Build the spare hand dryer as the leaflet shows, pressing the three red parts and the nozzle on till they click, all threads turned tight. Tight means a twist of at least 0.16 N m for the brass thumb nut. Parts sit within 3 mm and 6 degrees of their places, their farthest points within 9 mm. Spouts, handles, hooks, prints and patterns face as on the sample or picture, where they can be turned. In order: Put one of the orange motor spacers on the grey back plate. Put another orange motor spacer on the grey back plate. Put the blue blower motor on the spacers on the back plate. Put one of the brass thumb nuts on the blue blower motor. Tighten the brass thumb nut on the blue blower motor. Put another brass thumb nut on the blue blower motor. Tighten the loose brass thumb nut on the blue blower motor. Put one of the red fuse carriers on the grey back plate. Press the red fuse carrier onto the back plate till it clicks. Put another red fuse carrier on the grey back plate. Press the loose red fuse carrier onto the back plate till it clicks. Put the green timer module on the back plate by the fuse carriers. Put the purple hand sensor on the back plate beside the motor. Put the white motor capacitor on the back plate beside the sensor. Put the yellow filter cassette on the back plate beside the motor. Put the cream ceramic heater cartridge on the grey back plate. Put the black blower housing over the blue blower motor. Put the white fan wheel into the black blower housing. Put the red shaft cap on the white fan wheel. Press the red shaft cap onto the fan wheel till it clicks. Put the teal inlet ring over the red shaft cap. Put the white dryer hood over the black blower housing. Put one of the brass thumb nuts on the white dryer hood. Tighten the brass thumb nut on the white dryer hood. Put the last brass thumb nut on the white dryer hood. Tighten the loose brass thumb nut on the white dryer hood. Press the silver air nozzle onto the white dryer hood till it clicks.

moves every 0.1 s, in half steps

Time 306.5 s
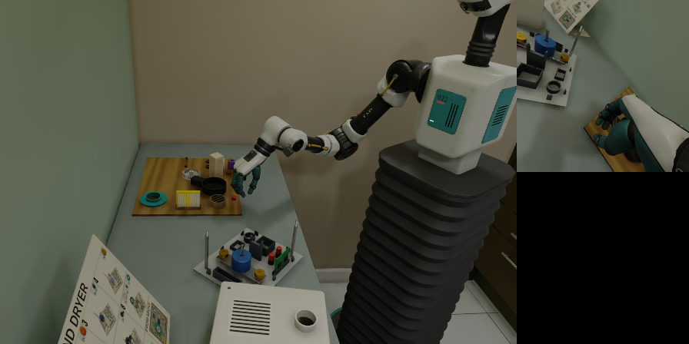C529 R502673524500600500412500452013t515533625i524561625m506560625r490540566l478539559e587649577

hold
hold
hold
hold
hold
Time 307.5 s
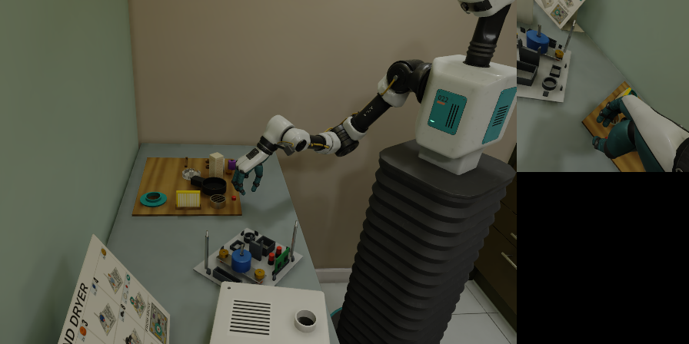C529 R504673529500600500408500461026t515526625i524568625m506568625r490540566l478539559e589647582

R524496586500548500500
R522496584500554500500
R516496580500558500500
R506496574502558500500
R500498570502560500500
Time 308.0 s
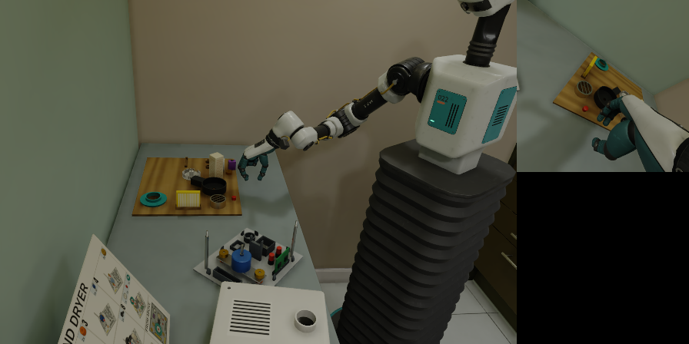C529 R508672550500600500400500507029t515525625i524569625m506569625r490540566l478539559e592637601

R494498568500558500500
R490498568500560500500
R486496566502558500500
R486498564502558500500
R482496564502558500500
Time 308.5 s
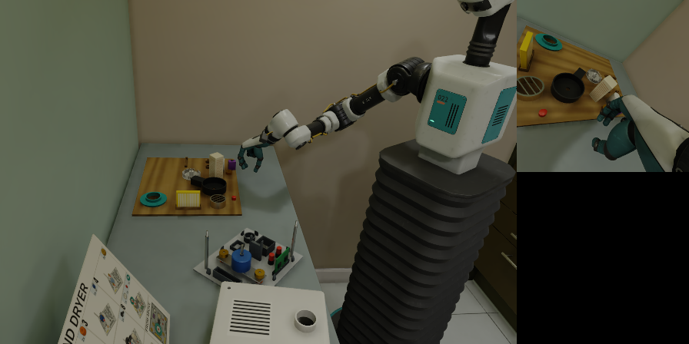C529 R505673567500600500416500555030t515525625i524569625m506569625r490540566l478539559e589633605

R478496564500558500500
R472496564500558500500
R466496566500558500500
R458496566502556500500
R452498564502552500500
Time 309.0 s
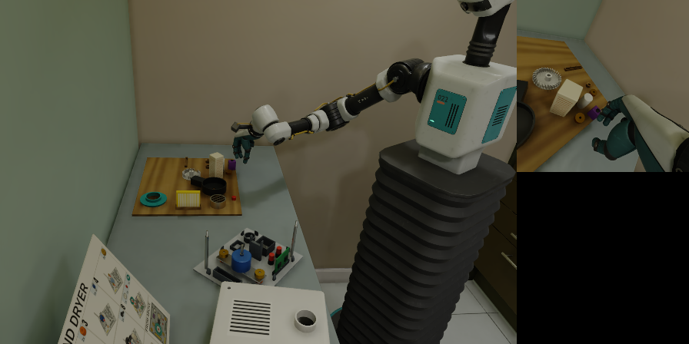C529 R496672584500600500452500588030t515525625i524569625m506569625r490540566l478539559e582632601

R454500556502544500500
R460504548500534500500
R472510536500522500500
R482514524502512500500
hold
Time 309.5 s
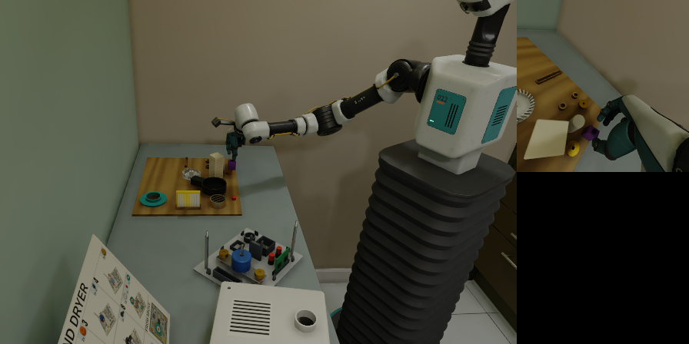C529 R488675594501600500474500596030t515525625i524569625m506569625r490540566l478539559e574633591

R498502502
R502496500500500502500
hold
hold
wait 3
R502494498
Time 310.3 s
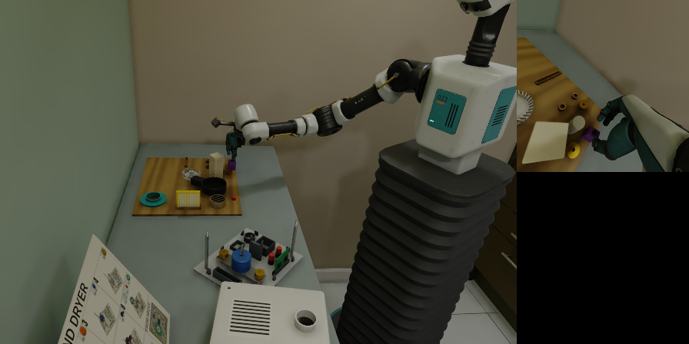C529 R488675594500600500474500596030t515525625i524569625m506569625r490540566l478539559e574633591

hold
hold
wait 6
R502506498
R502518496500502500500
R502526496
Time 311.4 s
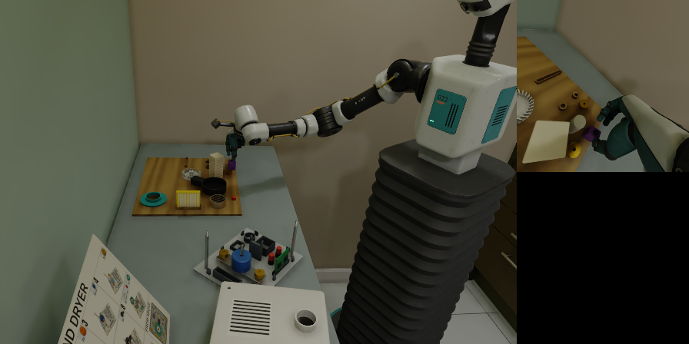C529 R488677594500600500474500597030t515525625i524569625m506569625r490540566l478539559e574634590

R502526498
R502522500
R502516500
hold
R502500498
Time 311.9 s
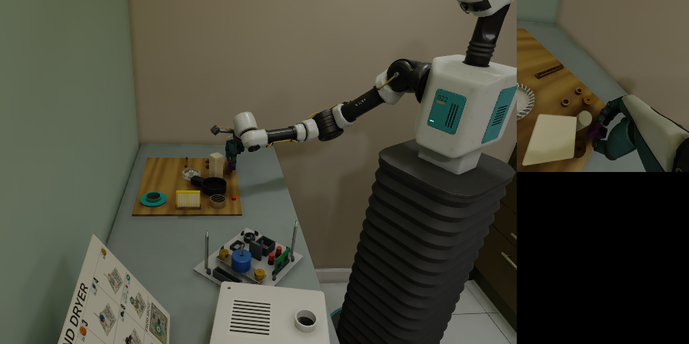C529 R488682594500600500475500597030t515525625i524569625m506569625r490540566l478539559e574636587

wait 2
Rt500506500i500496500m500495500
hold
Rt500506500i500496500m500495500
Rt500505500i500496500m500495500
Rt500505500i500496500m500495500
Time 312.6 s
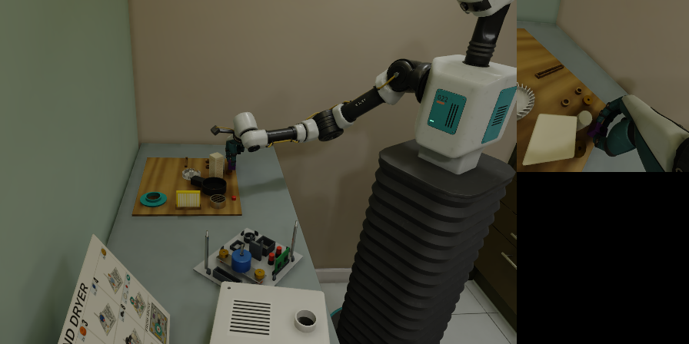C529 R488682594500600500475500597018t515531625i524565625m506564626r490540566l478539559e574636587

Rt500503500i500496500m500497500
Rt500502499i499500500
Rt501511497i499497499m500495498r500500499l501500499
Rt502519494i498493498m499492496r500500497l501500497
Rt502523492i499490497m499489495
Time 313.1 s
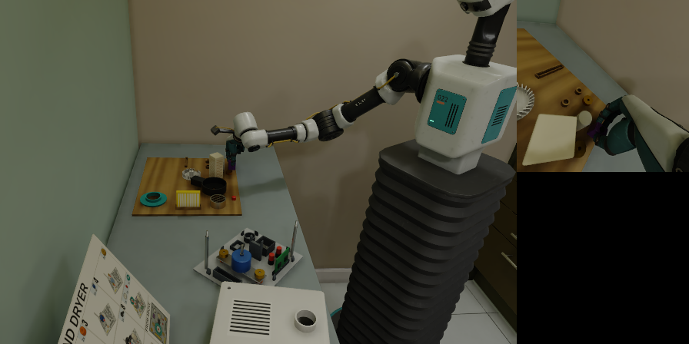C529 R488682594500600500475500597014t516533625i524563625m506562626r490540565l479539558e574636587

Rt502521492r500500497
R502498498t501521492i499489497m500488495r500500497l501500498
Rl501501498
Rr500500497l500501498
R502498500r500500497l500500498
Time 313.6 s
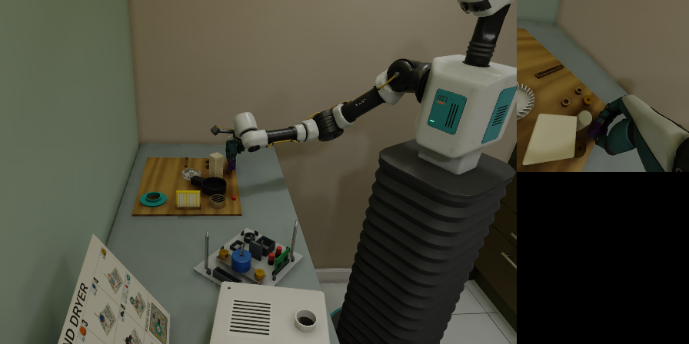C529 R488682594500600500475500597013t515534624i524563625m507562626r491540561l479540554e574636587

hold
Rr499501497l500501498
hold
hold
R502482498
R502468498r500502499l500501499
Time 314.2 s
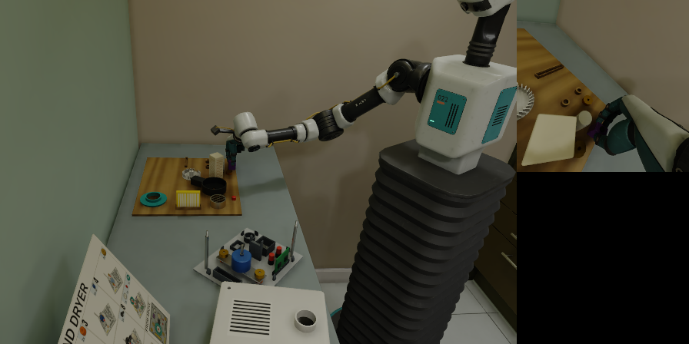C529 R488682594500600500475500597013t515533624i524562625m507562626r490541557l479541552e574636588

R502456498
R502458498
R502470498
hold
hold
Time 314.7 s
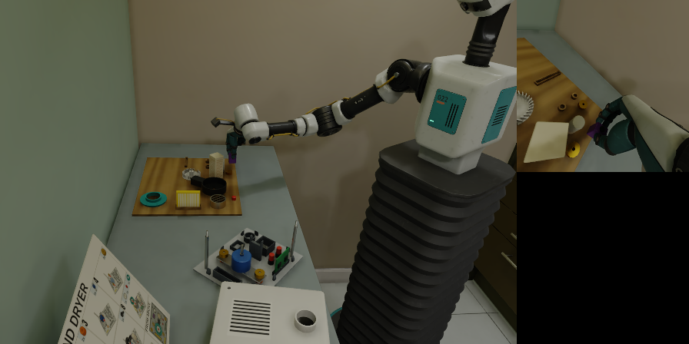C529 R488675594500600500475500597013t515533624i524562625m507562626r490543556l478542551e573633590

R500496500
hold
B500502500
B498505501
B498507501
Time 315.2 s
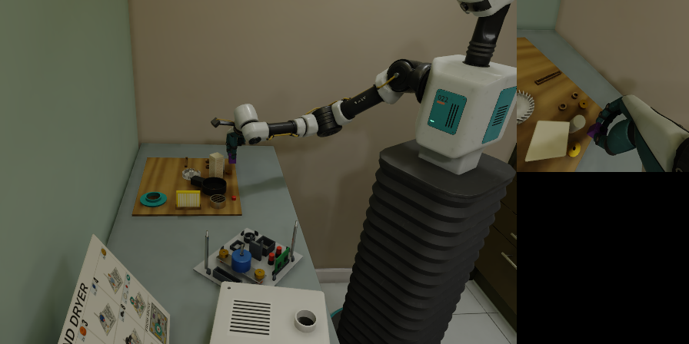C529 R488675593500600500474500597013t515533624i524562625m507562626r490543556l478542551e574633590

hold
hold
hold
R500500498
R512496474500498500500
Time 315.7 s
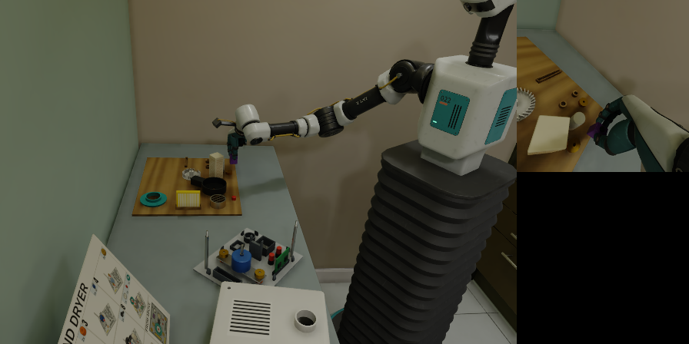C529 R489675592500600500474500597013t515533624i524562625m507562626r490543556l478542551e575633589

R524494444500494500500
R536496416500490500500
R540496400500486500500
R542498392500484500500
R542498390500482500500
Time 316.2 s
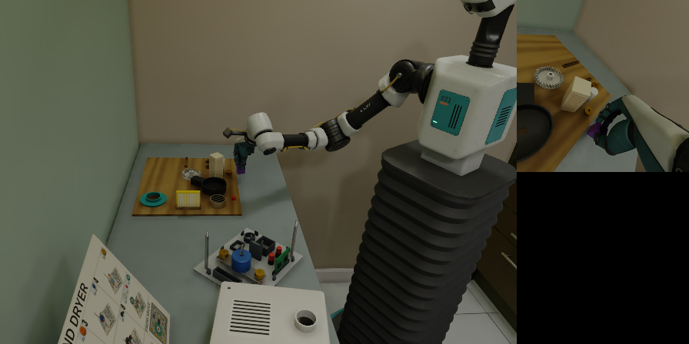C529 R498674570500600500464500593013t515533624i524562625m507562626r490543556l478542551e580642579

R538500386500478500500
R530498384500476500500
R522496380500476500500
R516498382500476500500
R512498380500476500500
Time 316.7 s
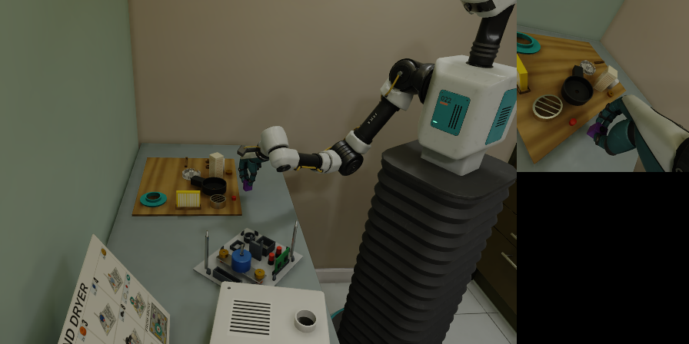C529 R504675541500600500446500584013t515533624i524562625m507562626r490543556l478542551e587652555

R510498380500474500500
R508498380500474500500
R508498380500474500500
R502498382500476502500
R494498382500476502500
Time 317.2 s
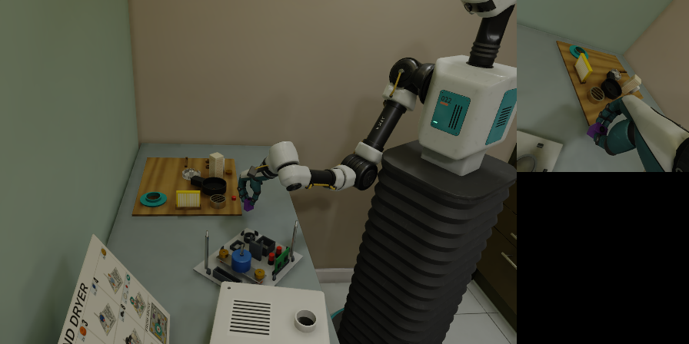C529 R505675511499600501429499571013t515533624i524562625m507562626r490543556l478542551e592651529

R486498384500478500500
R480496386500480500500
R478496394498484502500
R478498406498486502500
R482500418498488502500
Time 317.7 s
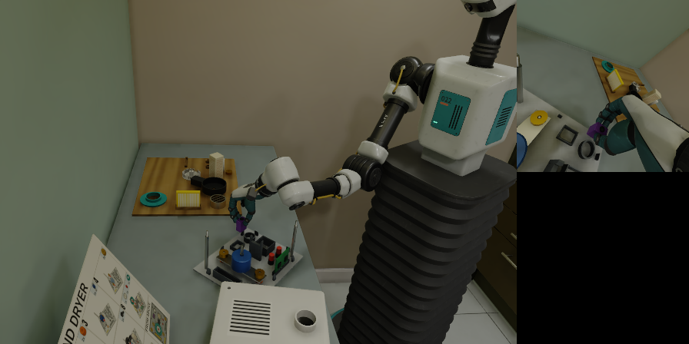C529 R499675485499600501419499559013t515533624i524562625m507562626r490543556l478542551e589642512

R486502432500490500500
R490506450
R494510466
R498508482498498502500
hold
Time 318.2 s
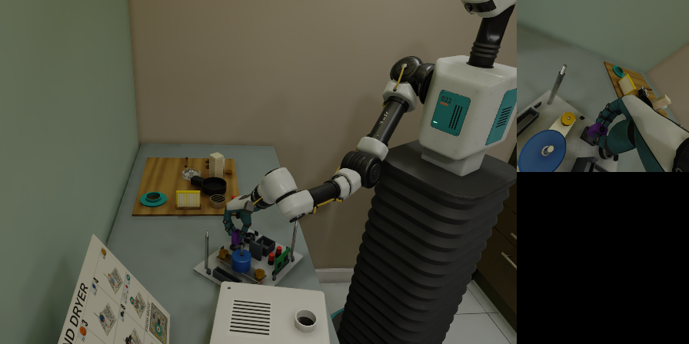C529 R497678475499600501417499556013t515533624i524562625m507562626r490543556l478542551e586636505

hold
hold
hold
hold
R504496500
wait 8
R504498500
R508500500500500502500
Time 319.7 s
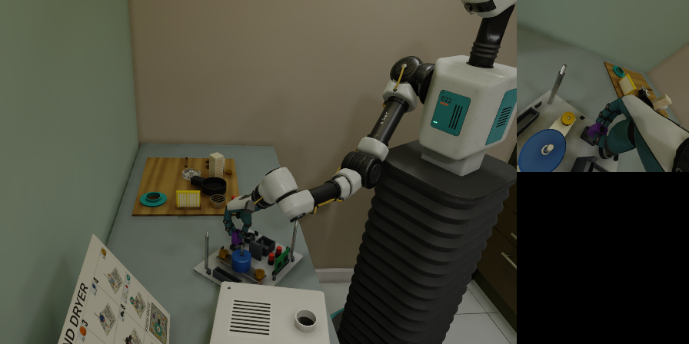C529 R497678476499600500417499556013t515533624i524562625m507562626r490543556l478542551e586637505

R508504500500500504500
R506506500t503521493i498489496
R504506500
R502506500
R502506500
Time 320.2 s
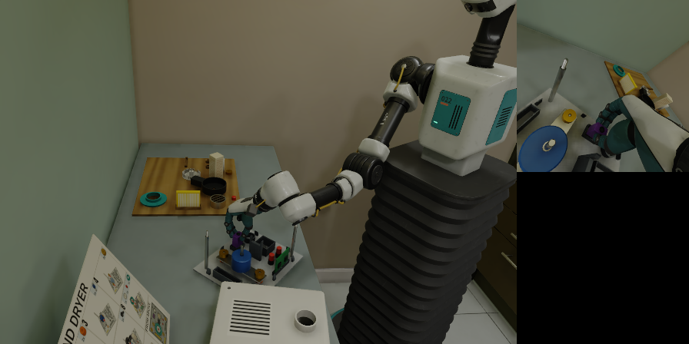C529 R498680476497600500417497556013t516533625i524562625m507561625r490543556l478542551e587638506

R502506500
R504506500
R504506500
R502506500
R502506500
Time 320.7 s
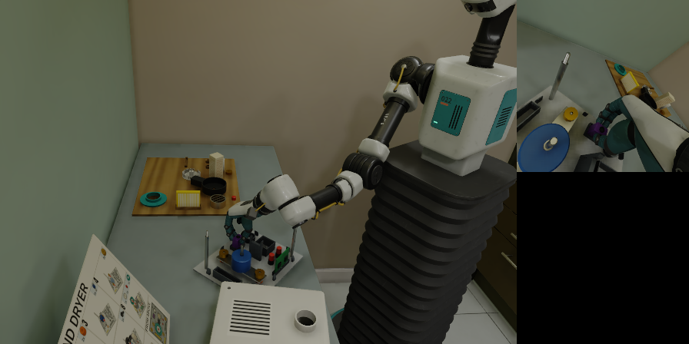C529 R498683476497600500417497556013t516533625i524562625m507561625r490543556l478542551e587638506

R502504500
hold
hold
R504502498t501512496i499495498m499494498
Rt500501500i500499500m500499500
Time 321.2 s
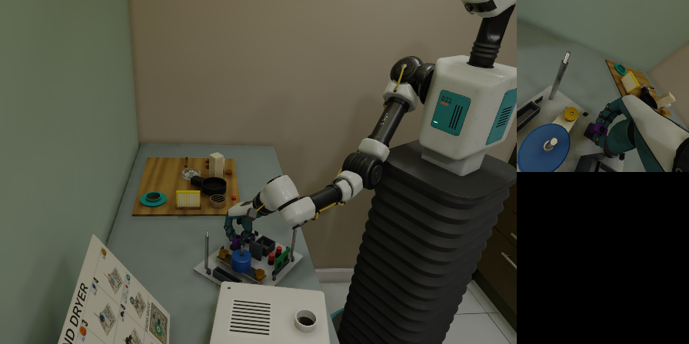C529 R498683476497600500417497556014t516533625i524562625m506561626r490543556l478542551e587638506

Rt500498500i500502500m500502500
R504498500t500496500i500504500m500504500
R502480506t500490500i500509500m500509500r500499502l500499501
R500458518t500488499i500511500m500511499r500499504l500498503
R494452548500504500500t500492499i500506500m500508499l501498506
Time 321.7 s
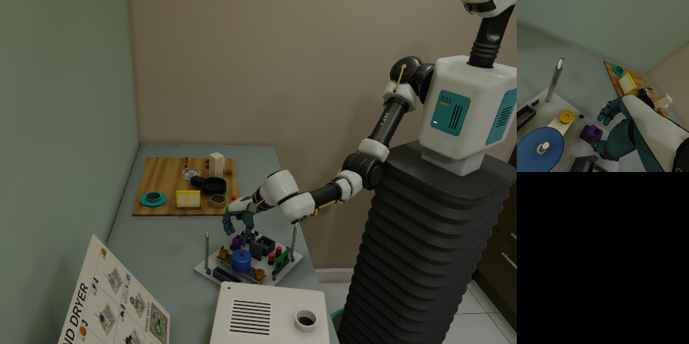C529 R498678478497600500417497556035t515522625i524573625m506572625r490541559l478541553e587638507

R490462580m500503500r500499506l500499504
R484470606500506500500
R482474614500506500500r500499505l500500502
R480476616500508500500r500500502
R482476614502510498500r500500502
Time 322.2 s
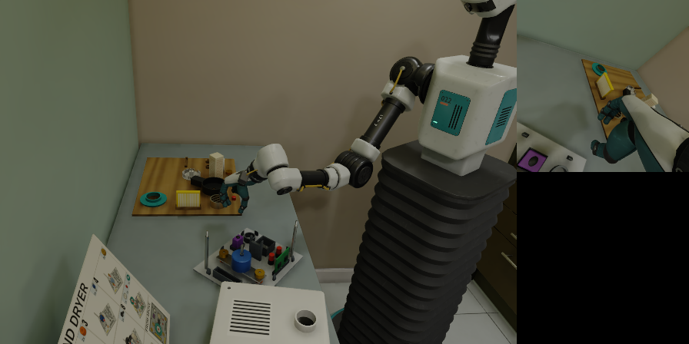C529 R493672504497600500420498561038t515520624i524573625m506573625r490540565l478540558e585645521

R482474616502510498500l500500501
R482474616500510500500
R482476618500510500500l501500501
R482474618500510500500
R482474616500510498500
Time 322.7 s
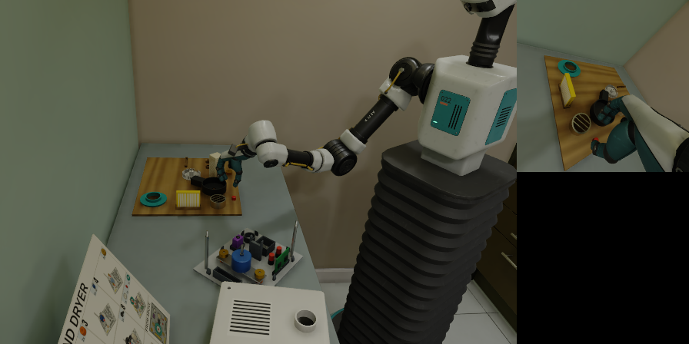C529 R488667534498600500426499567038t515520624i524573625m506573625r490540566l479540559e578647544

R482476616500510498500l500499501
R482474616502510498500
R482474616502510500500
R482474616500510500500
R482476618500510500500
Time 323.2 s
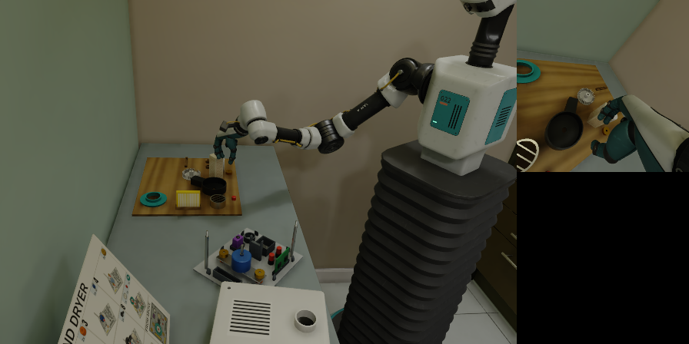C529 R483662563500600500432500573038t515520624i524573625m506573625r490540566l479539560e572640570

R482476616500508500500
R482478614500508500500
R484496600500506500500
R488518586500504500500
R494542554500502500500
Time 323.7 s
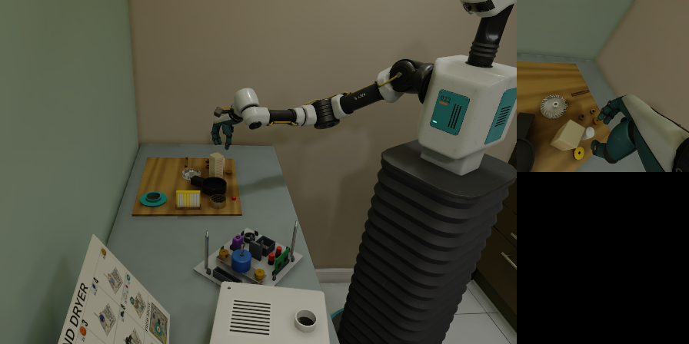C529 R478662588500600500436500577038t515520624i524573625m506573625r490540566l479539560e571627592

R498552528
R500552506
R500538500502502500500
R502520496
R502506498
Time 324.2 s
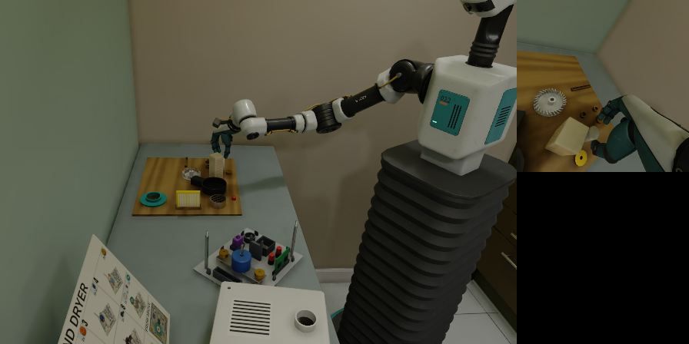C529 R478672590500600500437500577038t515520624i524573625m506573625r490540566l479539560e573630591

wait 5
R502494498
hold
hold
R502496498
hold
hold
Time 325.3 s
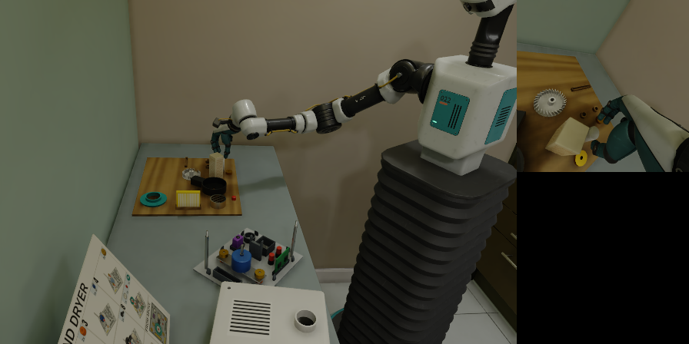C529 R478672590500600500437500577038t515520624i524573625m506573625r490540566l479539560e573630590

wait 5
R502508498
R502518498
R502526498
R500524498500498502500
R502522498
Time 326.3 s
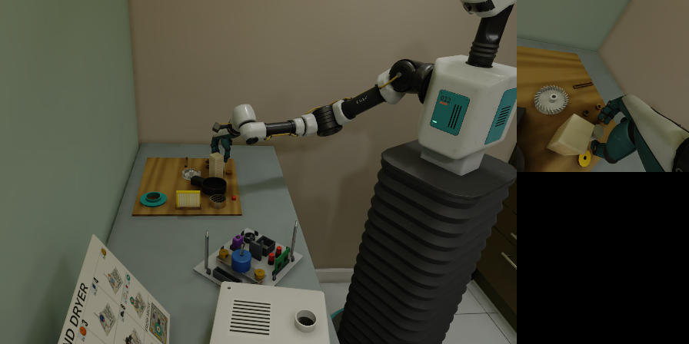C529 R477677590500600500436500577038t515520624i524573625m506573625r490540566l479539560e574632588

R502514500
R502504500
hold
hold
Rt500504501i500495500m500495500
R502498498
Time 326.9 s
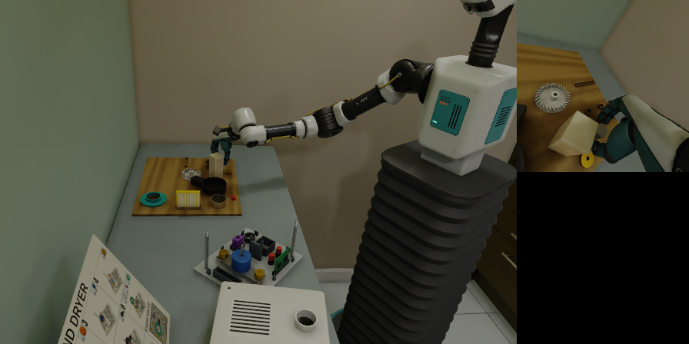C529 R477679590500600500436500577036t515521624i524572625m506572626r490540566l479539560e574633588

Rt500504500i500495500m500494500
Rt500505500i500495500m500494500
Rt500505500i500495500m500494500
Ri500495500m500494500
Rt499500500i500495500m500499500
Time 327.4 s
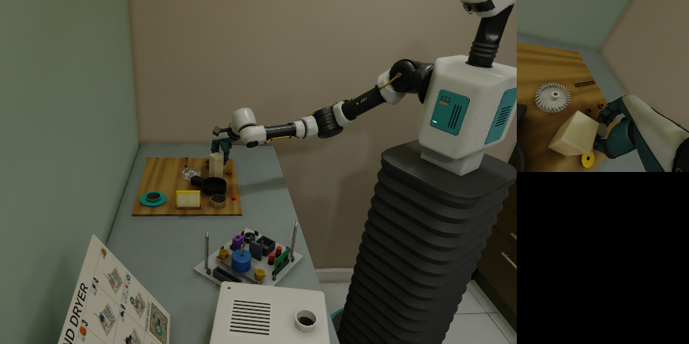C529 R477680590500600500436500577022t516527625i524564625m506564626r490540566l479539560e574633587

Ri500495500
Rt500506499i500499500m500496499
Rt501515496i499497498m500493497r500500498l500501498
Rt502516496i499497498r500500497l501500497
Rt502516496i499494498m499492497l501501497
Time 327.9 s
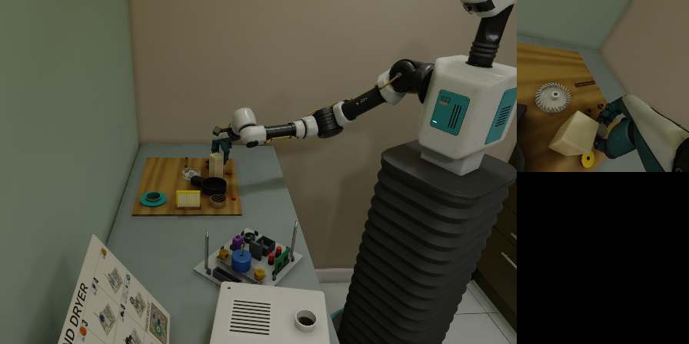C529 R477680590500600500436500577020t515528624i524562625m507563626r490540564l479539558e574633587

Rt502516496i499493498m499491497r500500497l501501497
Rt501515496r500500497
Rm500491496l500500498
Rr500500497l500500498
hold
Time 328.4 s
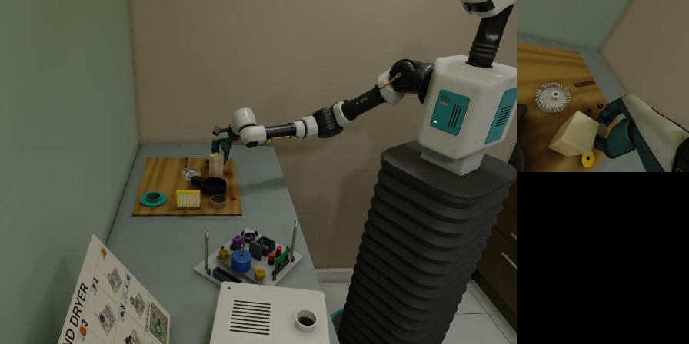C529 R477680590500600500436500577019t516528624i524562625m507563626r490540560l479540554e574633587

Rr500501497l500501498
hold
hold
R506474496r499501498l500501498
R512454490
R532444474500502500500t501516495i498493498
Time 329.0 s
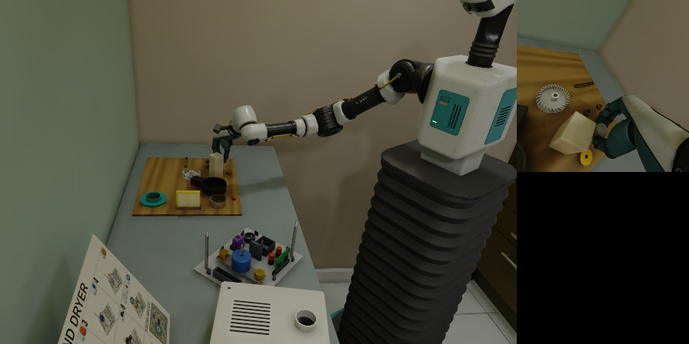C529 R478676589499600500436499577019t516528624i524562625m507563626r490542556l478542551e574632590

R554454456r500502499
R576470438500504500500t501517495i498492498m499490496
R588486428t502520494i499491497m499489496r500501500
R592498420498504498500t502522493i499490497m499488495
R590500418498506498500
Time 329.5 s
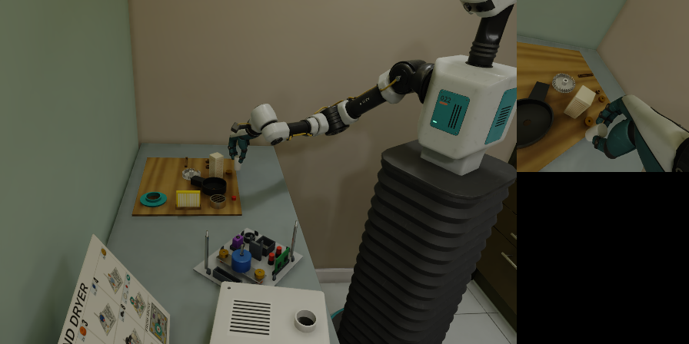C529 R496670575499600500438499579018t516528624i524562625m506562626r490543556l478542551e582635594

R580500412498506498500
R570500404498506498500
R554498394500506498500
R544500386500506500500
R536500382500506500500
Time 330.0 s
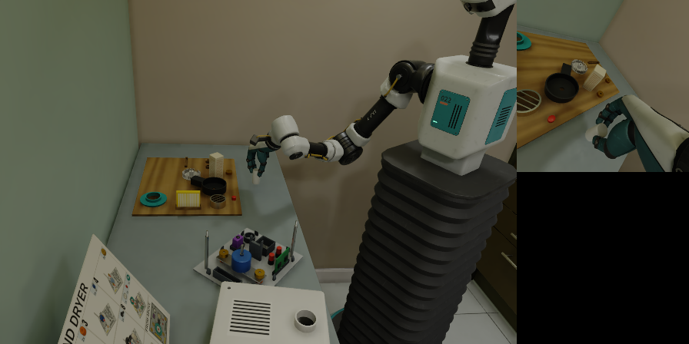C529 R512670551499600499443500582018t516528624i524562625m506562626r490543556l478542551e591652568

R532500384498506500500t501515496i498494498m500492497
R526498386498506498500
R522498386500506500500
R508498386500506500500i499493498
R494498384
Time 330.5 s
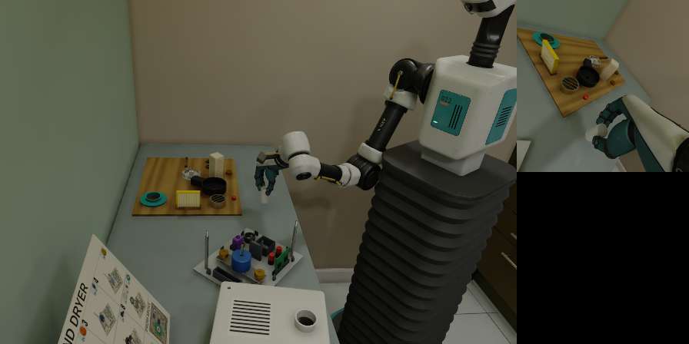C529 R517670522500600499447501585019t516528624i523562625m506562626r490543556l478542551e597654533

R478498388498504500500t501516495m500491496
R470498390498504500500t501519494i499492497m500490495
R468498400498504500500t501521494i499491497m499489495
R470498410498504500500t501522493i499490497m499488495
R476500424
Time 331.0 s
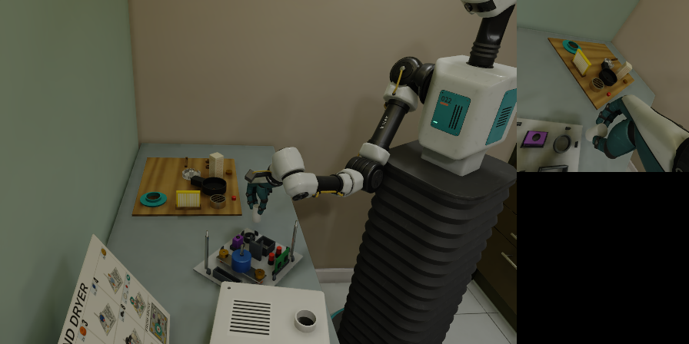C529 R510671496500600498450502587018t515528624i524562625m506562625r490543556l478542551e591644512

R480502436
R486508452500502502500
R492512468
R498508484t501515496i498494498m500491497
hold
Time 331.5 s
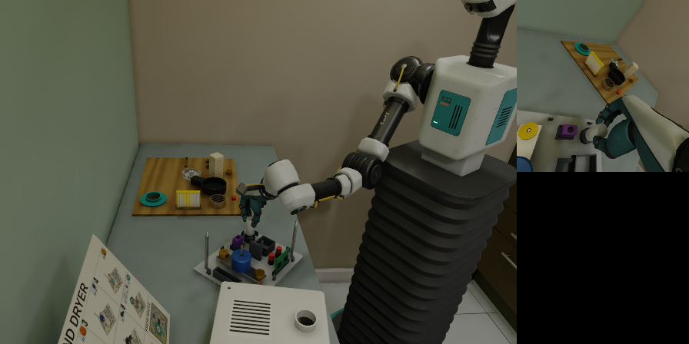C529 R506673485500600498451501587018t515528624i524562625m506562626r490543556l478542551e587637506

Rm500491496
hold
hold
hold
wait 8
R502498500
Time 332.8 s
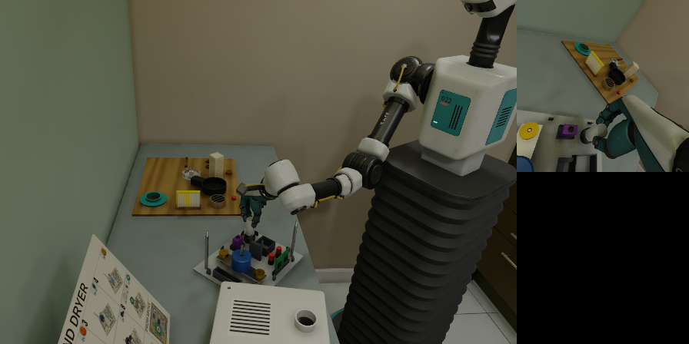C529 R506673485500600498451501587019t515528624i523562625m507562626r490543556l478542551e587637506

R502502500502500500500
R504506500504500500500
R504506500
R504508500
R502508500
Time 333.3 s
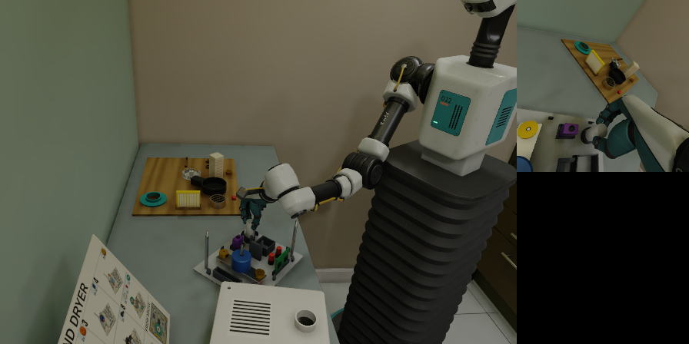C529 R506676486500600500451500587019t515528624i523562625m507562626r490543556l478542551e587637506

R502508500
R502508500
R502508500
R502508500
R502508498
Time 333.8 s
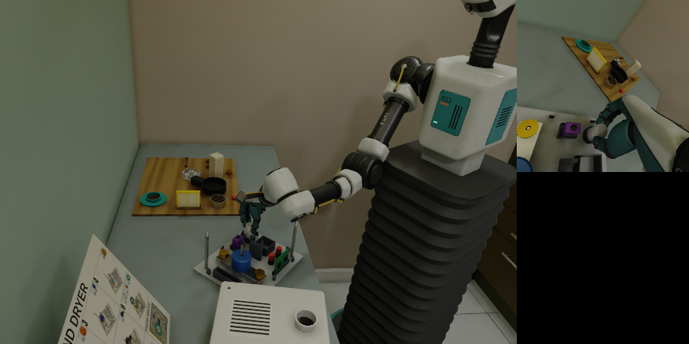C529 R506679486500600500451500587019t515528624i523562625m507562626r490543556l478542551e587637506

R504508500
R504506500
hold
Rt502518495i499493498m499490496
R502500500t502520494i499492497
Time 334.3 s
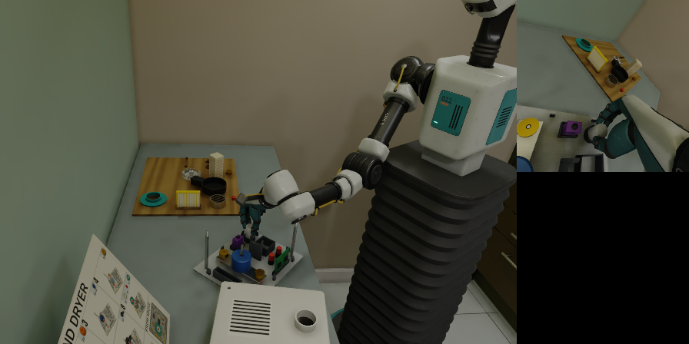C529 R506680486500600500451500587019t515528624i523562625m506562625r490543556l478542551e587638506

Rt502522493i499491497m499489495
Rt502518495i499493498m500491496
Rt501507499i499497500m500496499
R504502500t500499500i500501500m500501500
Rt500497500i500503500m500503500
R502498500t500495500i500505500m500505500
R500478502t500493500i500510500m500510500r500500503l500499501
R496454510500502500500t500496500i500508500m500508500r500499504l501498505
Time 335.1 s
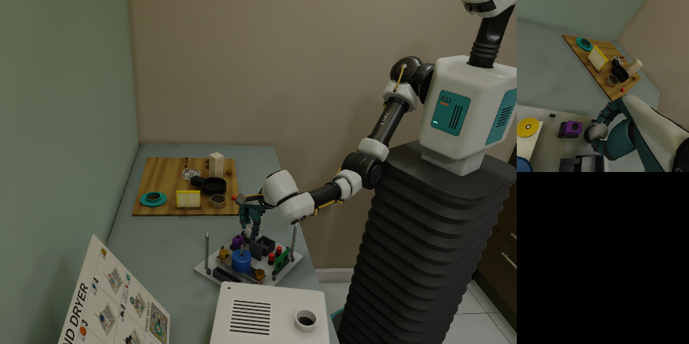C529 R506680486500600500451500587030t515522625i524567625m506568625r490543557l478542551e587638506

R486448536500506500500i500505500m500505500r500496505l500498504
R472454566500508500500t500501500m500501500r500498505l501499506
R460466588500512500500r500500504l500499504
R454470596500514500500r500501503l501499504
R458472590500516500500r500500502l500500502
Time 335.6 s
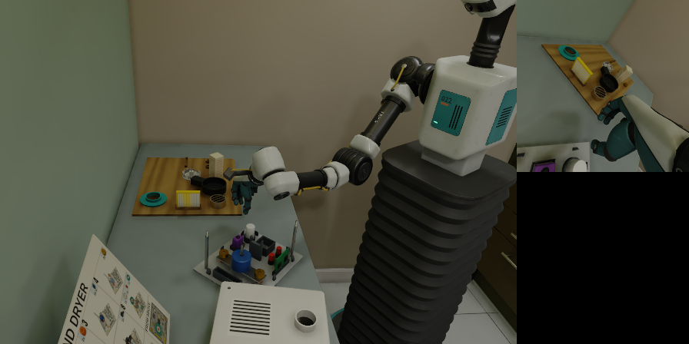C529 R498670502500600500458500591036t515521625i524572625m506573625r490541564l478539558e579638514

R464474578500512500500r500500502
R472478566502510500500r500499501
R476482554502506500500
R486488534r500500501
hold
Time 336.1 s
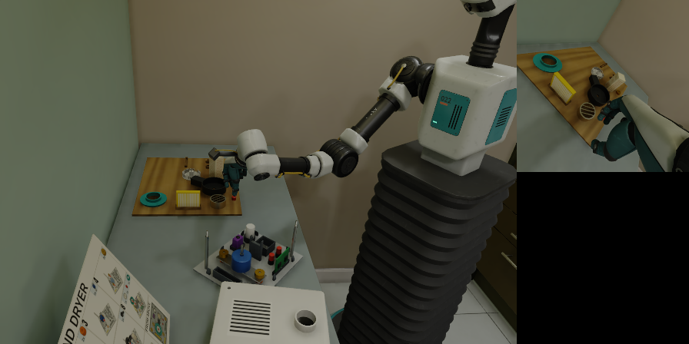C529 R491666517500600500465500594036t515521625i524572625m506573625r490540566l478539559e572637523

hold
hold
R504496498
hold
B504503499
